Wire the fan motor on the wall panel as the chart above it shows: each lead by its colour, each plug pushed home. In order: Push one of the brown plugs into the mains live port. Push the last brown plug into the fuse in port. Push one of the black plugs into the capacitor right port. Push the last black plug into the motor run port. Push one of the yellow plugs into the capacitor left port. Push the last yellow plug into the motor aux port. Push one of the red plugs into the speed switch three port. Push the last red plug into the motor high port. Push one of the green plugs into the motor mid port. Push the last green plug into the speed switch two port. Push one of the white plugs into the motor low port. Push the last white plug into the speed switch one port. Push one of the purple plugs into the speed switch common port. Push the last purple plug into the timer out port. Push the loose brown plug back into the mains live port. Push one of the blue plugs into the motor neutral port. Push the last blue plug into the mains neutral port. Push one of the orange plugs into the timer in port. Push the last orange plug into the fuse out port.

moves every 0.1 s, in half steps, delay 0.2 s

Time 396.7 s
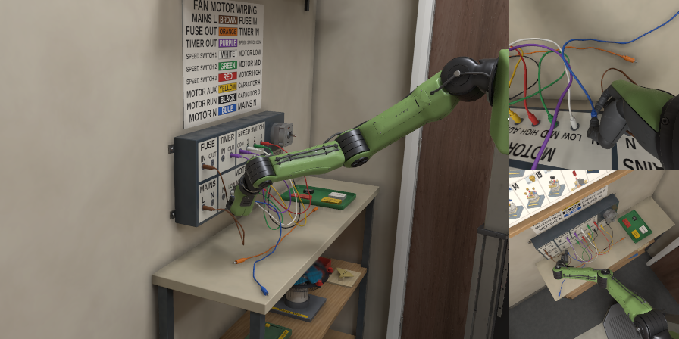C513 R484611629457512589497599485000t517536606i519558608m507545563r490543556e570567612

Rr500499501
Rm500500501
hold
R504500500
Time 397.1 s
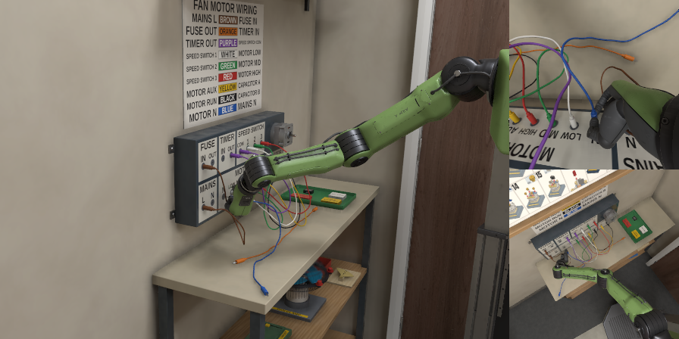C513 R484612629456512589496599485001t517536606i518558608m507545563r490543556e570567612

hold
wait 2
R504498498498500503500
R499498497497502510500
R498498499
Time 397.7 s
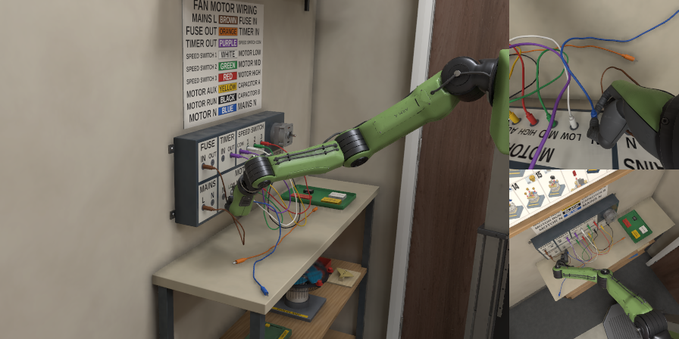C513 R484612629456512589495599485001t517536606i518558608m507545564r490542556e570567612

R499498502
R496498502499500502500
R495498501
R496498502
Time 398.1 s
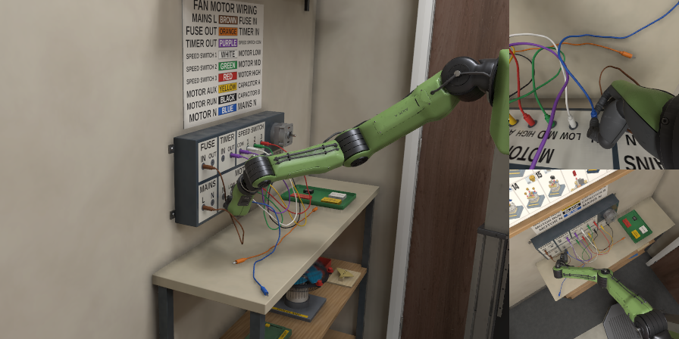C513 R483612629456512589492598483001t517536606i518558608m507545564r490542556e570567612

R498498503500500500500
R499498502
Rt501504498i501495497
R502498501500500500500t501505498i501494497
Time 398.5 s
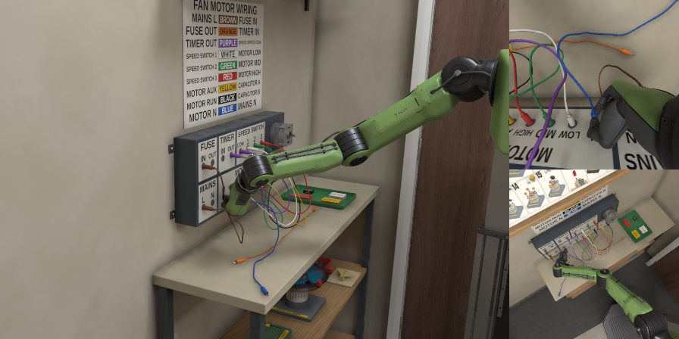C513 R481612630456512589492598482001t517536606i518558608m507545564r490542556e569566612

Rt501506497i501493496m500500499
Rt501509496i502491496
Rt502515491i503485491m500500501
Rt503520488i504481488m500500501
